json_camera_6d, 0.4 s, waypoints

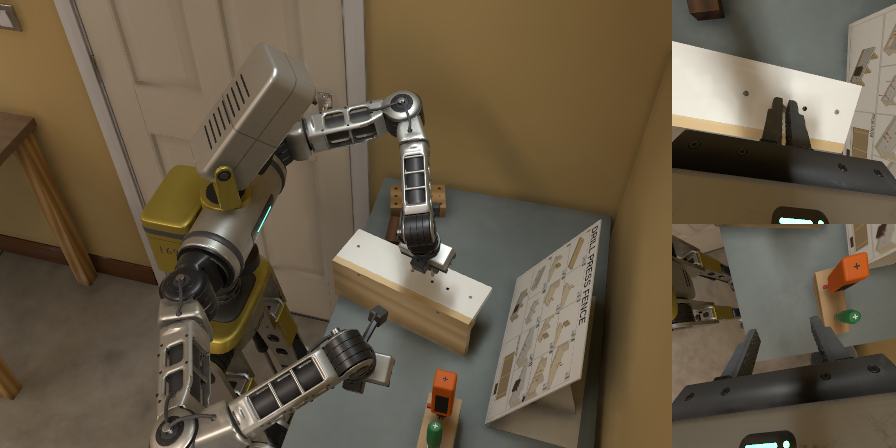R 54 266 1298, 17 33 93, 96 18 -24, 64. L 219 96 1629, 26 40 88, 83 37 -41, 6. Base. Camera 1445, -5 -69 -73
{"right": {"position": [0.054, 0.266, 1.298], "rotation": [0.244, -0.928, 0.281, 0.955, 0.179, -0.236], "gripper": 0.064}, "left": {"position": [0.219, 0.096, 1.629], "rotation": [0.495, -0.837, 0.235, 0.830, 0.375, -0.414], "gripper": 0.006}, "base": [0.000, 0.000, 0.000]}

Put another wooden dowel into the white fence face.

{"right": {"position": [0.054, 0.266, 1.298], "rotation": [0.244, -0.928, 0.280, 0.955, 0.180, -0.236], "gripper": 0.064}, "left": {"position": [0.220, 0.103, 1.638], "rotation": [0.495, -0.835, 0.239, 0.830, 0.374, -0.414], "gripper": 0.000}, "base": [0.000, 0.000, 0.000]}
